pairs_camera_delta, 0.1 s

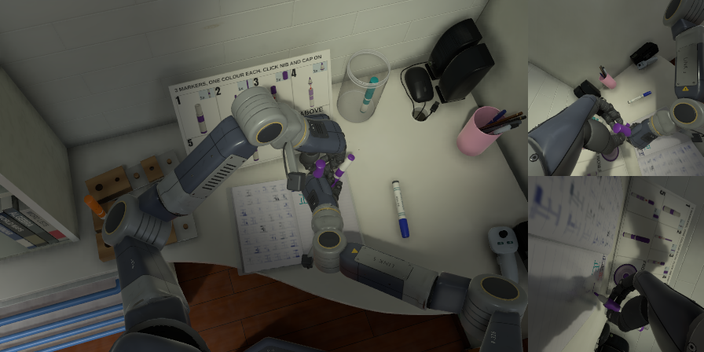R 160 10 1171, 58 -36 73, -73 -64 26, 13, tips 16 32 124, 24 61 125, 7 60 126, -10 43 56, -22 42 51. L 103 -22 941, -1 40 92, -96 26 -12, 11, tips 15 -34 124, 24 -61 125, 6 -59 126, -11 -43 56, -22 -42 51. Base. Camera 1132, 1 -39 -92

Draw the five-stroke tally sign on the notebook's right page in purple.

R: position x=-9 y=+2 z=+1 rotation rx=+0.0 ry=+0.0 rz=-0.1 grip=-13 thumb thumb_x=+1 thumb_y=+13 thumb_z=-4 index index_x=-1 index_y=-5 index_z=-1 middle middle_x=-1 middle_y=-8 middle_z=-3 ring ring_x=+0 ring_y=+0 ring_z=+0 little little_x=+0 little_y=+0 little_z=+0 | L: position x=+0 y=+0 z=+0 grip=-11 thumb thumb_x=+1 thumb_y=-11 thumb_z=-3 index index_x=-2 index_y=+8 index_z=-2 middle middle_x=-1 middle_y=+4 middle_z=-1 ring ring_x=+0 ring_y=+0 ring_z=+0 little little_x=+0 little_y=+0 little_z=+0 | base forward=+0 left=+0 turn_left=+0.0
